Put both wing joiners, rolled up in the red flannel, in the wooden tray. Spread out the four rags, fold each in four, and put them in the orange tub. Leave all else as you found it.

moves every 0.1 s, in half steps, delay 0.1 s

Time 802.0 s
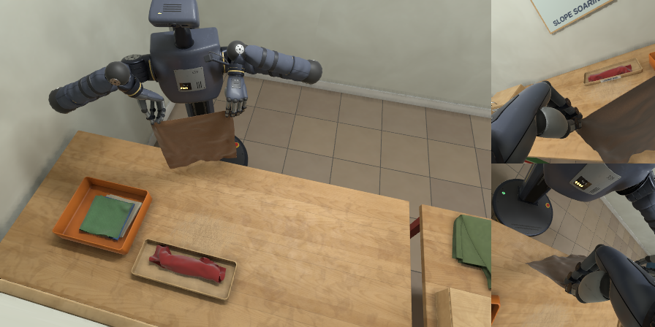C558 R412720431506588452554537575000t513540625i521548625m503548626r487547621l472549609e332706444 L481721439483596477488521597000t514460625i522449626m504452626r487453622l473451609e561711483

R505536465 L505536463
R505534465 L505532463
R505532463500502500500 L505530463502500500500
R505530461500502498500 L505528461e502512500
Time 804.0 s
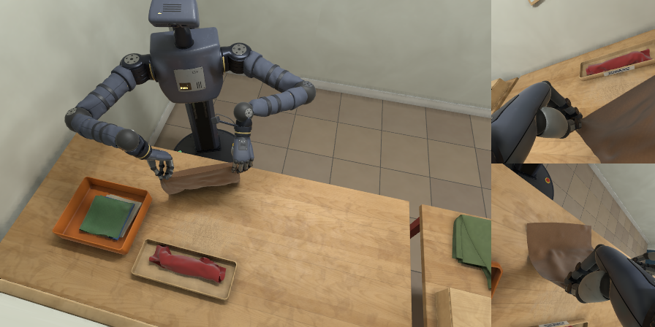C558 R417754391506588452560535572000t513540625i521548625m503549626r487547621l472549609e340723436 L486754398482597486487512598000t514460625i522449626m504452626r487453622l473451609e557730475

R503532466498502500500 L505532463502500500500e491510489
R503530464498502498500 L505530463e489510487
R505532463498502498500 L505532463502500500500
R505534465 L505532463
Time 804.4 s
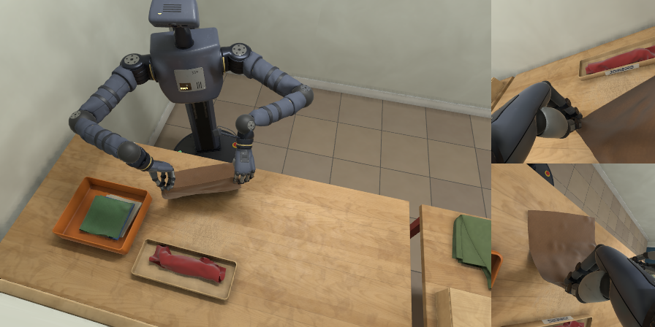C558 R418761383507587452562535571000t513540625i521548625m503549626r487547621l472549609e343726434 L487761390481597487488511599000t514460625i522449626m504452626r487453622l473451609e554732472

R505532465498502498500 L505532463
R505532465 L505534465502500500500
R503534466498502498500 L505532467
R503536468 L503532466502500502500
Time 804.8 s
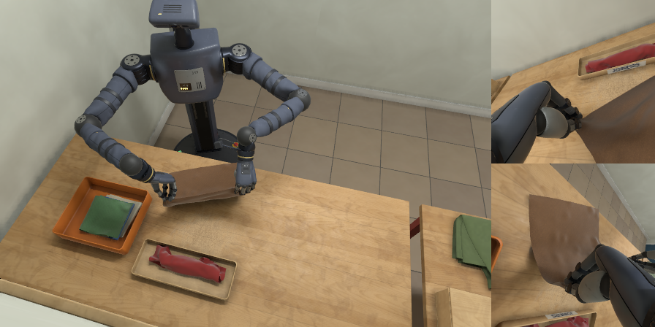C558 R419768376507587451563535570000t513540625i521548625m503549626r487547621l472549609e347729432 L489769382482598488488509599000t514460625i522449626m504452626r487453622l473451609e551736469

R503534468498504498500 L505536465
R505534467 L505536467502498500500
R505534467498502498500 L505534467502498500500
R505534467498502498500 L503534466502500500500
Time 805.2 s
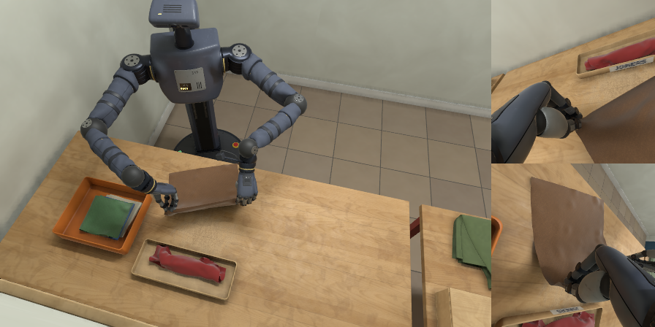C558 R420776368507586450564535568000t513540625i521548625m503549626r487547621l472549609e352733431 L490776375481598490487507599000t514460625i522449626m504451626r487453622l473451609e548739466

R503536468e526506494 L505534465502500500500
R503536468498502498500 L503534466502500500500
R505532467 L505534467502500502500
R505534467498502500500 L505536467504500502500
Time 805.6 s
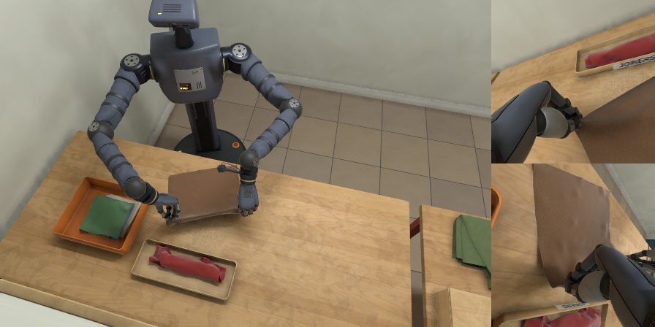C558 R421784361507586449566534567000t514540625i521548625m503549626r487547621l472549609e358735429 L490783367481598492487505599000t514460625i522449626m504451626r487453622l473451609e543741462

R505534467 L505534465504500500500
R504532472 L503530468504500500500
R502528476 L504524474504500500500
R502520480 L502518480
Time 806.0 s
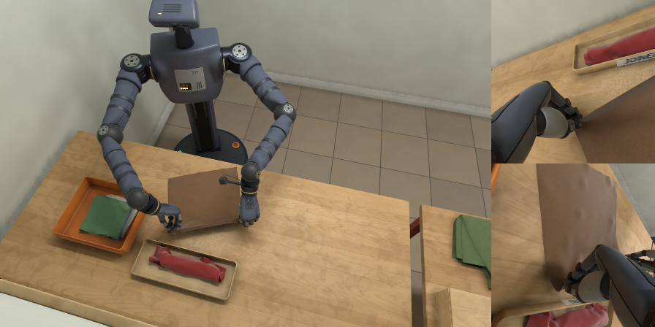C558 R422791354507585449566535566000t514540625i521548625m503549626r487547621l472549609e366738428 L491791360481598496488502599000t514460625i522449626m504451626r487453622l473451609e536744458

R503514486 L501514486
R501506492 L501508492500498500500
R500502498
L500498500500500500500
